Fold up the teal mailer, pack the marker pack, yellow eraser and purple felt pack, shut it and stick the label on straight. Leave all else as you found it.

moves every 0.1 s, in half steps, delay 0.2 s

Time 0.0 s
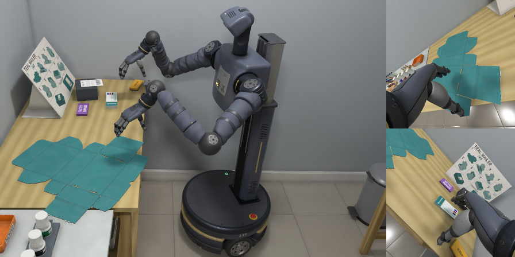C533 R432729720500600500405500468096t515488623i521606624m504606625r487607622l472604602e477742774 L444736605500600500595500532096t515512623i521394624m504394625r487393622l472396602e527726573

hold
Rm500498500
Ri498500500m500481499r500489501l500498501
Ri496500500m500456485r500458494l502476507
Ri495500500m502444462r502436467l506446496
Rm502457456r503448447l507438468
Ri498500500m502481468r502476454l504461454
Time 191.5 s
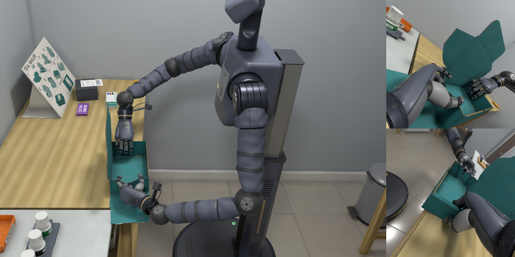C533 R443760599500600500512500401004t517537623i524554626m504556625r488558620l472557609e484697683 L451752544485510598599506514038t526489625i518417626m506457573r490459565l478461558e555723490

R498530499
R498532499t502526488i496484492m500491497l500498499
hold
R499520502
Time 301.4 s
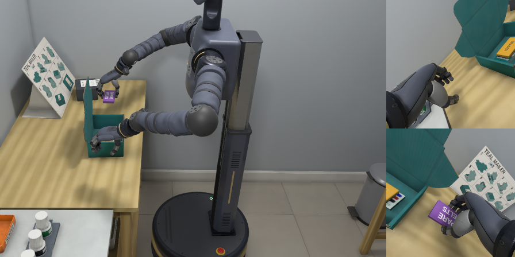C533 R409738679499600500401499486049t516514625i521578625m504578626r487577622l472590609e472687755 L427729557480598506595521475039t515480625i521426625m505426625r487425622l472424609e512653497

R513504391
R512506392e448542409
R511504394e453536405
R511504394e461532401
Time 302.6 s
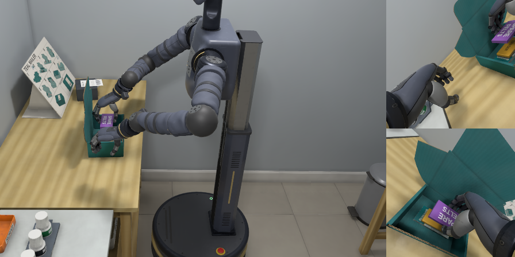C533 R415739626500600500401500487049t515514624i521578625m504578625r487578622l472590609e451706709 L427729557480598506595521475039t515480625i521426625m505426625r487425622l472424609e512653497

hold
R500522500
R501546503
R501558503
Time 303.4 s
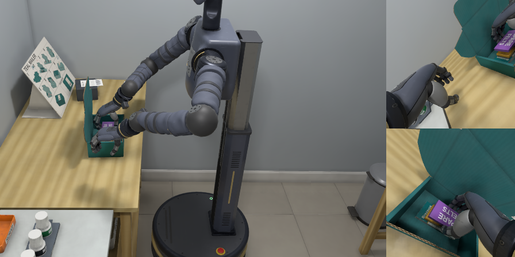C533 R415752626500600500401500487049t515514624i521578625m504578625r487578622l472590609e454709709 L427729557480598506595521475039t515480625i521426625m505426625r487425622l472424609e512653497

R499504502
hold
hold
Rt500506500i500497500m500498500r500499500
Rt501500500i500499500m500499500r500499500
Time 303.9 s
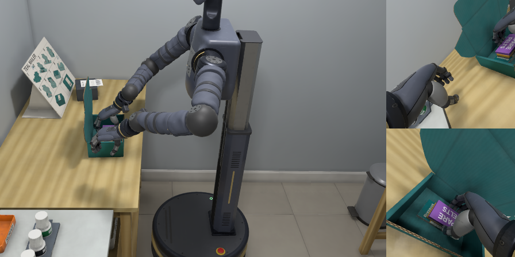C533 R415755626500600500401500487049t515514624i521578625m504578625r487578622l472590609e455710709 L427729557480598506595521475039t515480625i521426625m505426625r487425622l472424609e512653497

Rt500499500i500502500m500502500r500502500l500501499
Rt500498500i500503500m500503500r500503500l500503499
Rt500497500i500504500m500505500r500505500l500504498
Rt500493500i500508500m500508500r500509500l500507497
Rt500487500i500514500m500514500r500515500l500512495
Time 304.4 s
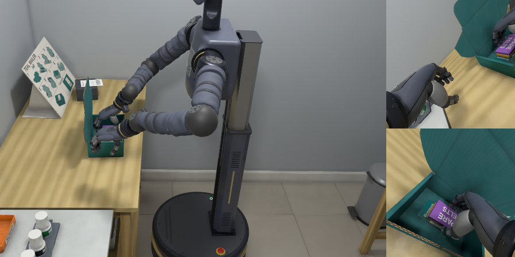C533 R415755626500600500401500487054t515512624i521581625m504581625r487580622l472590609e455710709 L427729557480598506595521475039t515480625i521426625m505426625r487425622l472424609e512653497

Rr500512500l499510496
Rl499506497
Rl500499500
Rl500496502
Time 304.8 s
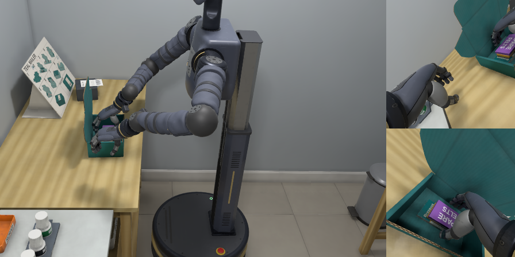C533 R415755626500600500401500487080t515500625i521594625m504594625r487594622l472600605e455710709 L427729557480598506595521475039t515480625i521426625m505426625r487425622l472424609e512653497

hold
R502490501
R504470501
R511448502
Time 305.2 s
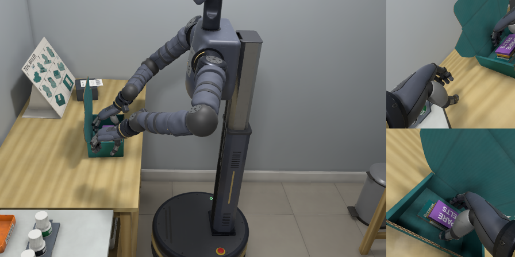C533 R415755626500600500401500487082t515498624i521595625m504595625r487595622l472597606e455710709 L427729557480598506595521475039t515480625i521426625m505426625r487425622l472424609e512653497

R521430502
R528430505
R533446505e490488500
R524468504e493492500
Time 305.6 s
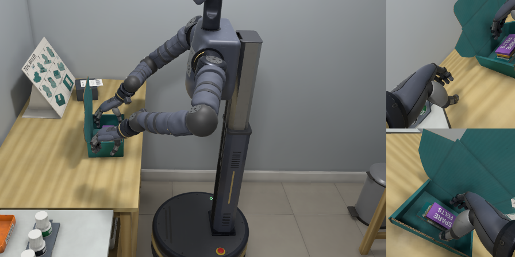C533 R418743626500600500401500487082t515498624i521595625m504595625r487595622l472597606e453708709 L427729557480598506595521475039t515480625i521426625m505426625r487425622l472424609e512653497

R512488501e496498499
hold
hold
hold
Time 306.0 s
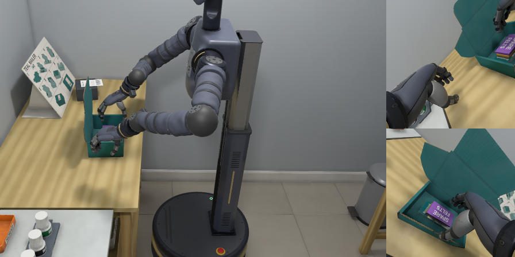C533 R422737627500600500401500487082t515498624i521595625m504595625r487595622l472596606e452707709 L427729557480598506595521475039t515480625i521426625m505426625r487425622l472424609e512653497

R500494500 L500494500
R500482500e500482500 L500482500e500482500
R500466500e502464501 L500466500e500464500
R500458500e502456501 L502458501e497454501
R502462501e502458501 L502460501e497458501
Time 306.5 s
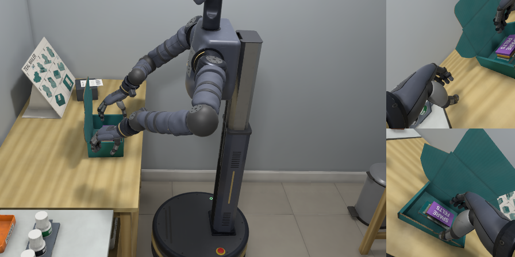C533 R422735627500600500401500487082t515498624i521595625m504595625r487595622l472596606e452705709 L427727557480598506595521475039t515480625i521426625m505426625r487425622l472424609e512652497

R502472501e502470501 L500472500e500470500
L500490500
hold
hold
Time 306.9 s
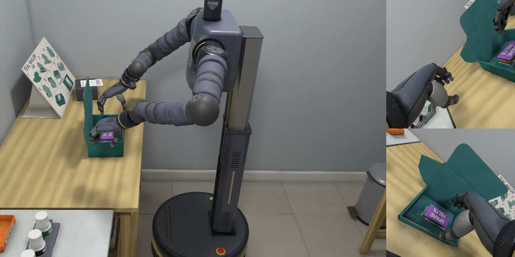C533 R422727627500600500401500487082t515498624i521595625m504595625r487595622l472596606e452697709 L427719557480598506595521475039t515480625i521426625m505426625r487425622l472424609e512643497

L500498500
hold
Lt500501500
Lt500505501i499494502m500506497r500503499
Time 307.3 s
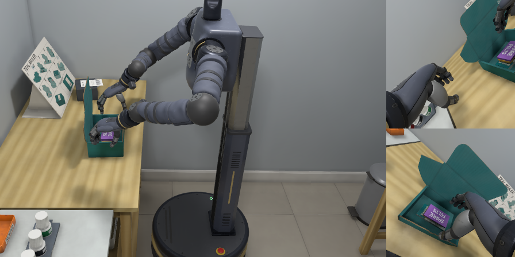C533 R422727627500600500401500487082t515498624i521595625m504595625r487595622l472596606e452697709 L427719557480598506595521475039t515480625i521426625m505426625r487425622l472424609e512643497

Lt500516501i497484502m500518485r501517491l501508499
Lt500524500i495474500m501528466r502532472l505529486
Lt500526498i495476497m502524459r503531454l506536468
Lt501518497m502512466r502516458l505527458
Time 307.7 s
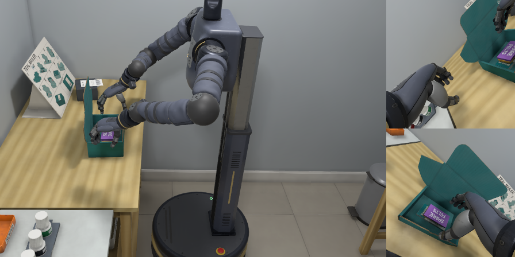C533 R422727627500600500401500487082t515498624i521595625m504595625r487595622l472596606e452697709 L427719557480598506595521475044t515485626i520419627m504434621r487430619l473425609e512643497

Lm501503486r501503473l502510467
Lt500503499m500501494l500501481
Lm500500497r500500496
Lr500500498l500500496
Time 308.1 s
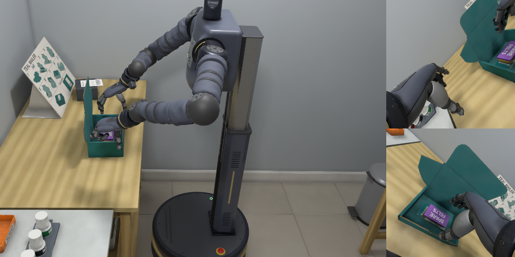C533 R422727627500600500401500487082t515498624i521595625m504595625r487595622l472596606e452697709 L427719557480598506595521475070t515511623i515395624m506457578r490460571l479462568e512643497

Lm500499498
hold
Rt500499500i499502500m500494499r500499500
Rt500496500i497505500m500473491r500482497l501492503
Rt500492499i495508499m501454470r501455480l503469502
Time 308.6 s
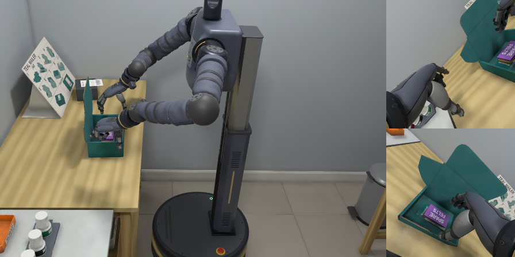C533 R422727627500600500401500487082t515498624i521595625m504595625r487595622l472596606e452697709 L427719557480598506595521475071t515512623i515395624m506457575r490460566l478461560e512643497

Rt500491498i495508498m502457455r503448456l507445482
Rm502476460r503466450l506451457
Rm501493477r502488468l503475453
Rl500497472
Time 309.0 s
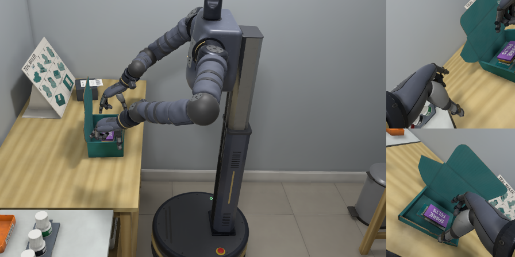C533 R422727627500600500401500487071t515491624i517603625m505550598r488552602l476564608e452697709 L427719557480598506595521475071t515512623i515395624m506456574r490460566l478461560e512643497

Rr500500498l500502489
Rm500500499r500500496
hold
Rr500500498
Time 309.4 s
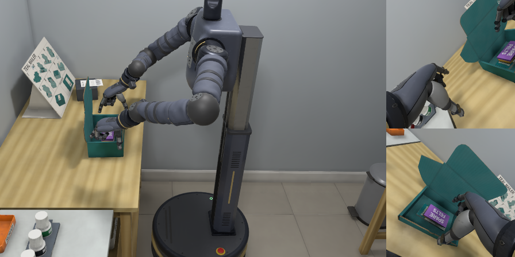C533 R422727627500600500401500487072t515488623i515605623m506544575r490540570l478539562e452697709 L427719557480598506595521475071t515512623i515395624m506456574r490460566l478461560e512643497

Rr500500499
hold
R499498502500498500500t500513502i500488502 L499498502500502500500t500489501i500505501
R496496509500492500500t500519502i500481502 L497496508498508499500t500483501i500512501
R495492518500484500500 L497494515497516498500t500485501i500512501
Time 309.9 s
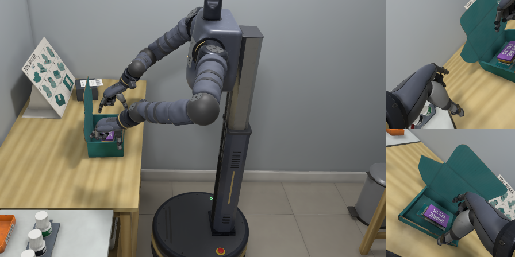C533 R422727627500600500401500487071t515488623i515605624m506544574r490540567l478539560e452697709 L427719557480598506594521475071t515512623i515395624m506456574r490460566l478461560e512643497

R491486528500474500500t500513500i500488500 L494488523495524497500t500487500i500513500
R490482532498466499500t500512500i500488500 L491486530496530495500t500486500i500513500e477492502
R490480537497462501500t500514500i500488500 L489484534496536495500t500486500i500513500e472496505
R489480538499462502500t500512500i500488500 L489484534494538494500t500487500i500512500e471490504
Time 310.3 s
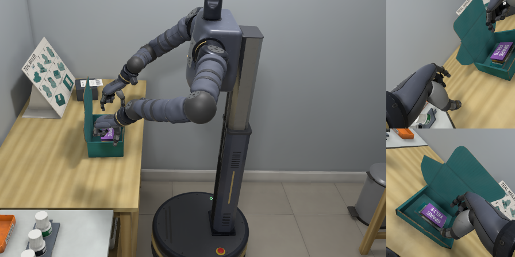C533 R421725631500600501404500472041t515508624i515585625m506544574r490540567l478539560e452694716 L426717560483598506590518461044t515493624i515411625m506456574r490460566l478461560e510642497

R489478538500462500500t500509500i500495500 L490482532493536496500t500491500i500512500e462486510
R487480537500462500500t500501500i500495500 L490482532495536497500t500497500i500505500m500500499r500500499e462484510
R487480537500460500500t500502500 L492484533496538495500t500503500i500501500m500500499r500501500e462484510
R489480538500460500500t500502499i500495499r500500499l501500499 L491482535494538494500t501501500i500502500m499500500r500501500e458492512
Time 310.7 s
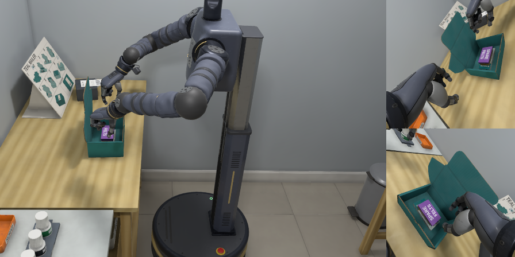C533 R418721639500600500416500446021t515522625i515573625m506543574r490540567l478539560e453686730 L424714568488599506577513438022t515478624i515426625m506456574r490460566l478461560e503640498

R489480538498462499500t500501500i499499500 L491482535494536494500t501489498i501513498m500500499r500500499l501499498e457494514
R489480538498462499500t500501500 L491484535496536495500t500496500i500503500m500500501r500499500l500499500
R487480537500462500500i500501500 L492486533495538497500t500491498i500508498m500500499r500499499l500500499
R488480535500462500500 L490486532495538497500t499504501i499495501m500500501r500500501l500500501
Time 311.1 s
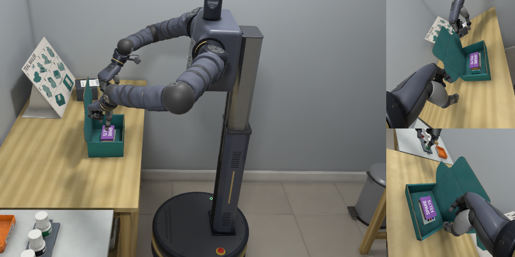C533 R416716647500600500435500424019t515523624i515570625m506543574r490540566l479539559e456677741 L422710575494600504558507419015t516475624i516433625m506456573r490460565l479461559e494637501

R490480537500462500500 L487486530498536496500
R489480538500460500500 L485488526499536497500
R489480538500460500500 L485490522502538501500t500502500
R488482535500460500500 L482494517503538502500
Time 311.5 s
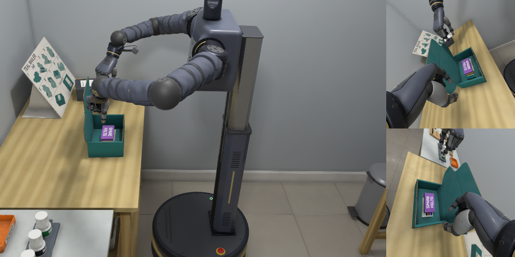C533 R413712655499600500459500409019t515523624i515570625m506543574r490540566l479539559e458670748 L420707582497600503534504406018t515476624i515430625m506456574r490460566l479461559e484637505

R488482533498460499500 L479496513508536503500
R485484529497462501500 L476498508509536504500e470520519
R484488523494462501500 L473502504513534506500e472520520
R480490518493462503500 L473504501515534506500e471522521
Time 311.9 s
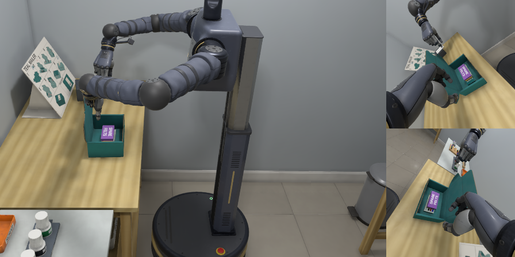C533 R410708663500600499487499401019t515523624i515570625m506543574r490540566l479539559e459667750 L416706585497600508507508401019t515477624i515430625m506456574r490460566l479461560e476640509

R478494514491462503500 L472504498515534506500
R476496508489462502500 L471504500514534507500
R474500502486464503500 L469506499514532507500
R472502498483464503500 L469506499514532507500
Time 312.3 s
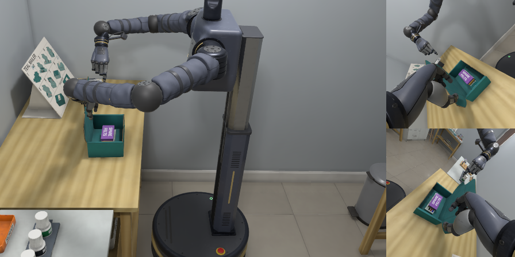C533 R406706666499600492515492401019t515523624i515570625m506543574r490540566l479539559e456667748 L410706586496598520481519404019t515477624i515430625m506456574r490460566l479461560e470645514

R472504495483464503500 L472504498514532507500
R472504495483466503500 L476502500513530506500
R472504495485466504500 L481504499509522504500
R470506494485466504500 L488502499508514503500
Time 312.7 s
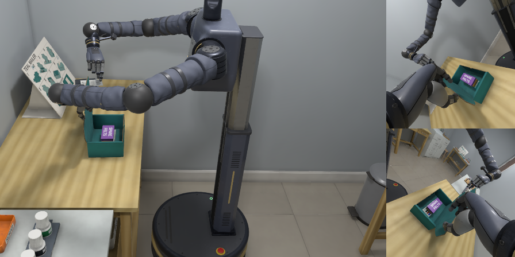C533 R400706665501598480541481411019t515523624i515570625m506543574r490540566l479539559e451670740 L403707586497595531458527414019t515477624i515430625m506456574r490460566l479461560e462651521

R471506493483466503500 L496502499503508502500
R474504492486470503500 L498500499
R480502494489476502500
R487502498493484503500
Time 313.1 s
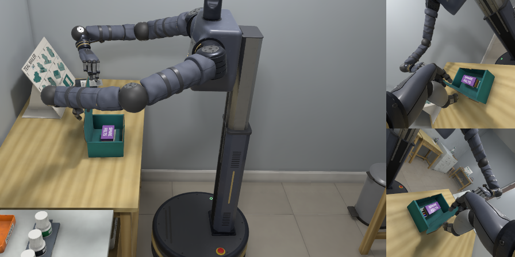C533 R394707663505595468562472426019t515523624i515570625m506543574r490540566l479539559e444671729 L401708586498593536449530419019t515477624i515430625m506456574r490460566l479461560e458654526

R494500501497492501500
hold
hold
hold
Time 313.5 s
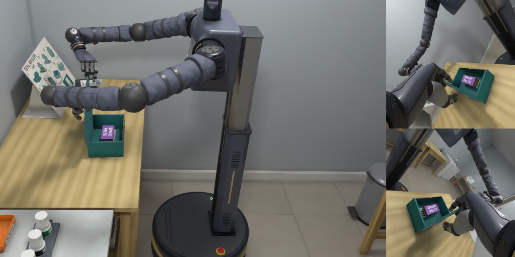C533 R392708663508593465569469435019t515523624i515570625m506543574r490540566l479539559e440670722 L401708586498593536449530419019t515477624i515430625m506456574r490460566l479461560e458654526

hold
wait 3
Le502516501
Le503532502
Le508542503
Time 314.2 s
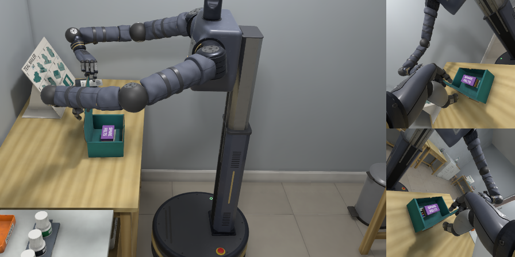C533 R392708663508593465569470434019t515523624i515570625m506543574r490540566l479539559e440670722 L401707586498594535449530419019t515477624i515430625m506456574r490460566l479461560e458654526

Le506542506
Le506542509
Le505542511
Le505542513
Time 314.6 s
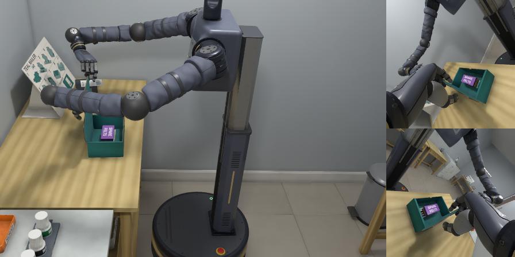C533 R391707663508593465569470434019t515523624i515570625m506543574r490540566l479539559e440670722 L401707586498593536449530419019t515477624i515430625m506456574r490460566l479461560e459661527

Le503542517
Le501540520
Le502540523
Le502540526
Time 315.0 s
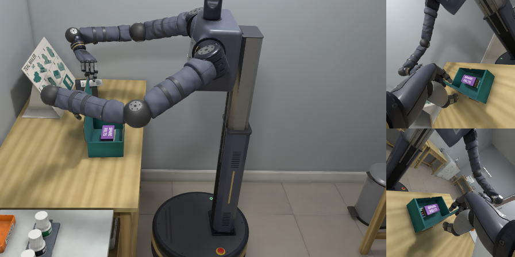C533 R392708663508593465569470434019t515523624i515570625m506543574r490540566l479539559e440670722 L401708586498593536449530419019t515477624i515430625m506456574r490460566l479461560e461670530

Le500538529
Le499536531
Le499534533
hold
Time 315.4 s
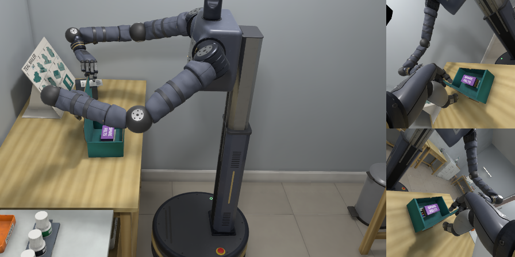C533 R392707663508593465569470434019t515523624i515570625m506543574r490540566l479539559e440670722 L401707586498593536449530419019t515477624i515430625m506456574r490460566l479461560e461679535

hold
hold
R501518496 L498516503
R498538492499500502500 L496534509e502504501
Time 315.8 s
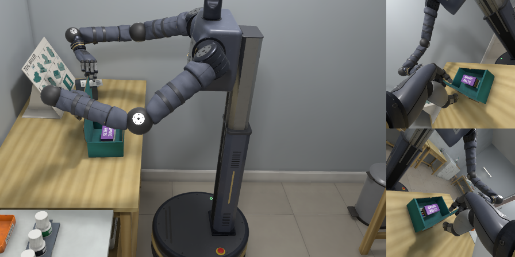C533 R391708663508593465569470434019t515523624i515570625m506543574r490540566l479539559e440670722 L401708586498593535449530419019t515477624i515430625m506456574r490460566l479461560e461683539

R497550491e499512487 L497548512e502506504
R495550489 L495550511
R497542491501506503500 L495544511501494503500
R499532494501512503500 L497534508501488503500
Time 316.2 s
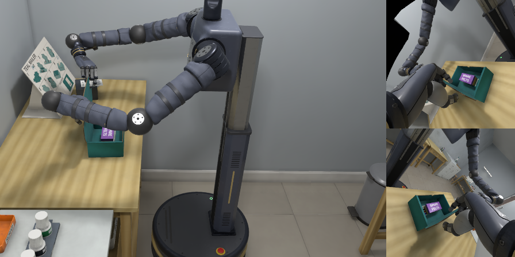C533 R391716661507593465569470434019t515523624i515570625m506543574r490540566l479539559e440672720 L400715588498594535449530419019t515477624i515430625m506456574r490460566l479461560e461684540

R501516498499524502500 L502518504499478502500
R504504501500534500500 L505506503500468500500
R509500501501538498500 L506498502500464500500
R510498500499538497500 L508498503501464498500
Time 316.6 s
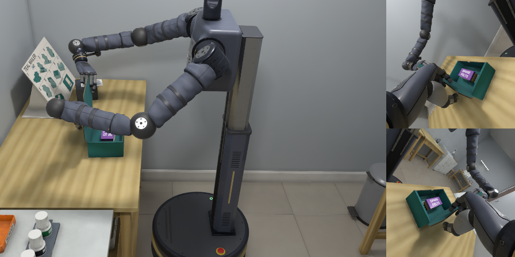C533 R390722660502593464560470426019t515523624i515570625m506543574r490540566l479539559e442676721 L400721589493594535459529414019t515477624i515430625m506456574r490460566l479461560e464688540

R511498498499538497500 L509498501499462497500
R513500499501538496500e537504552 L512500503501462496500
R514500497501538496500 L514500505501462496500
R516498498501538496500i499500500 L513500506501462496500
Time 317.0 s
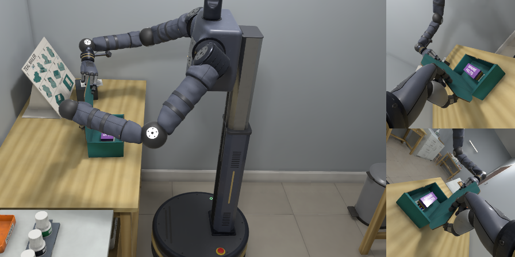C533 R392721660494594466537470412019t514523624i516570625m506543574r490540566l479539559e450680732 L401721590486594531485529406019t514477624i515430625m506456574r490460566l479461560e474693534

R514500497501538496500t502501500 L513500506501462496500
R513500495499538494500 L512500508502462494500t502498501e541506479
R512500493499540494500t503502500i499501501 L512500508502462494500t503498501
R512500493499540494500t504502500 L510500509502462497500t504497500
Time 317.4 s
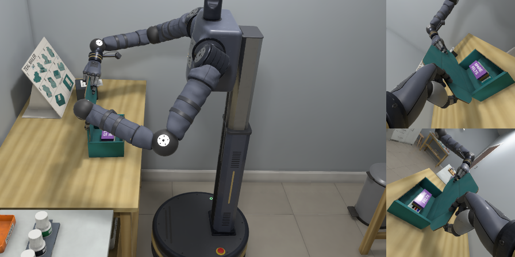C533 R395721660488594469509470405020t513522624i515570625m506543574r490540566l479539559e458679742 L403721591481594527513530405020t513478624i515430625m506456574r490460566l479461560e484697529

R513500492499538494500t504503500 L510500509502462497500i499499500
R511500491499538494500i499501500 L509500511503462495500t504496500
R511502491499540494500t504503500 L508500513503462495500t504496500
R511500491499540494500 L508502513503462495500
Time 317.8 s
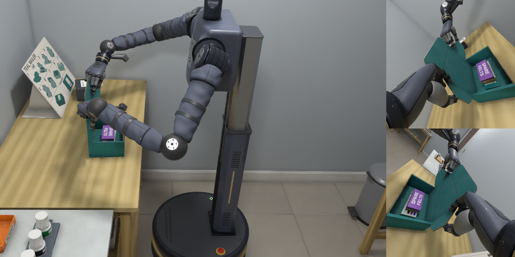C533 R397721658483595473481470407020t514522625i515570626m506543574r490540566l479539559e464678748 L405721592477595522540530413020t514478625i515430625m506456574r490460566l479461560e492698526

R509500490497540493500t504504500 L505502513503462495500t504496499
R508502488496538495500t504504499 L505500513503462495500
R506500487496538495500 L504500515502462497500t503496499
R506500487496540495500 L504500515504462498500
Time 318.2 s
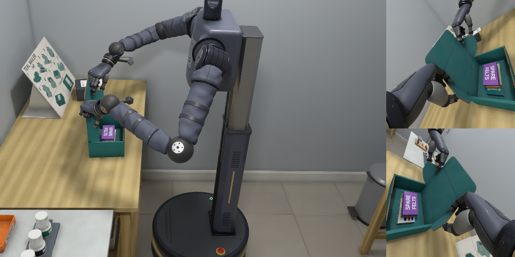C533 R399721656480595477454470416020t515523625i515571626m506543574r490540566l479539559e466676751 L407721595475595518563530429020t515478625i515429625m506456574r490460566l479461560e497702527

R505500489496540495500 L503500514505462496500
R503500488495540497500 L503502514505462496500
R502500487495540497500t501502500i500499500 L500502514504462498500
R502500487495540497500 L500502514504462498500t502497499
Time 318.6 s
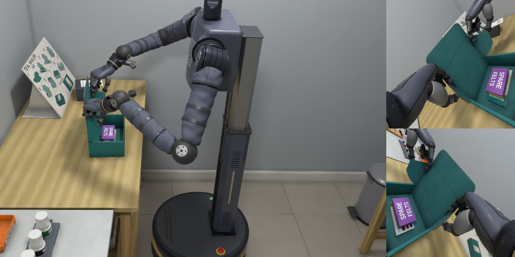C533 R401721654477595480432470433019t516524624i515571626m506543574r490540566l479539559e470684749 L408721597473595514581531450019t516477624i515429625m506456574r490460566l479461560e501708534

R501500488498538496500 L498502513504462498500
R501502491498534496500t501502500 L498502513504464498500t501498500
R502502494498524499500 L499500512502470497500
R499502497498514499500 L500500507501480498500
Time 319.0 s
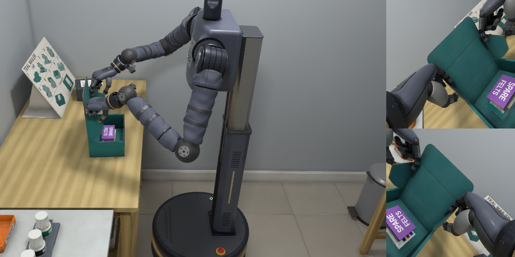C533 R401721651474595484416469456018t516524624i515570626m506543574r490540566l479539559e472695741 L407721600470595510592531475018t516475624i515429625m506456574r490460566l479461560e504716546

R499500502501502498500 Lt501499500
R499500504503490499500t501500500 L500502500498502499500
R498502506503476502500 L501502496498514499500t501500500
R498502511503468502500e490456539 L500500493497524501500
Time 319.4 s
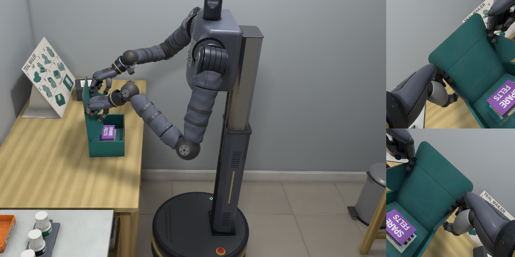C533 R401721651474595485413470462018t516524624i515570626m506543574r490540566l479539559e473698738 L407721601470595508594531486017t515475624i515429625m506456574r490460566l479461560e505719554

R498500513505464503500t501500500 L501500488494532501500
R497500512505462503500t501500500 L499500487494536501500t501500500
R497500512503462502500t500500499 L500500486494538501500t501500500
R494498513503462502500t499500500 L499500487496538502500t501500500
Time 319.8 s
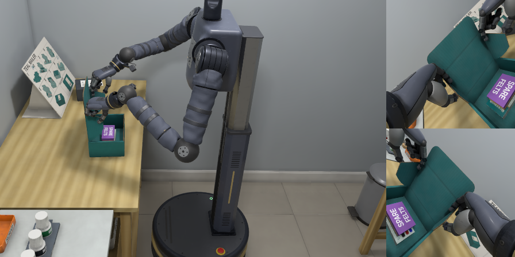C533 R401721653475595482425469441018t516524624i515570626m506543574r490540566l479539559e471690745 L408721599471595510590530467018t515476624i515429625m506456574r490460566l479461560e504716546

R494498513503462502500t500501500 L497498486496538502500t501500500
R494494513502462504500t500501500 L496496488496538502500
R494480513502464504500 L496496488498538503500
R492466512503468502500 L496490488498536503500
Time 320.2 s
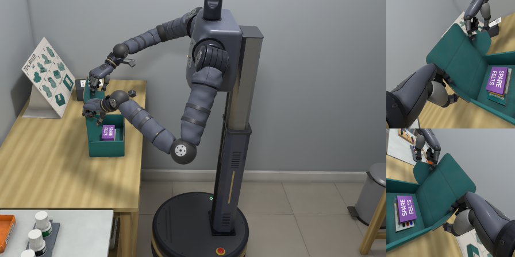C533 R400721655479595478446470422019t515523624i515570626m506543574r490540566l479539559e468679751 L407721597473595514576530442019t515476624i515429625m506456574r490460566l479461560e501708533

R482452512500476493500t500499500 L498458489499528502500t500501500e474470478
R474448514497482483500 L499426494500516500500i500501500e466472486
R462468518494484474500 L499422502503496492500
R454496522494486467500 L497436508507478483500t499500500
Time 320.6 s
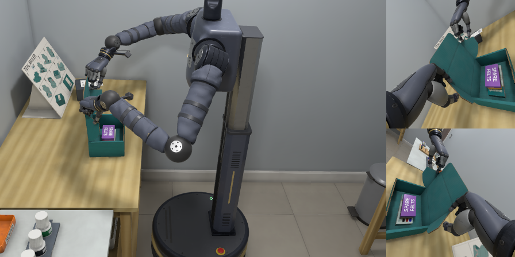C533 R397713658485596475463471412019t515524624i515570626m506543574r490540566l479539559e464671752 L407715594475595519560530426019t516477624i515429625m506456574r490460566l479461560e496700525

R453520519493486464500 L496446509511470481500
R458532515494488469500 L496452509511468481500
R478544507498492482500 L496456509510468482500
R494544501499498494500 L497456512510468482500
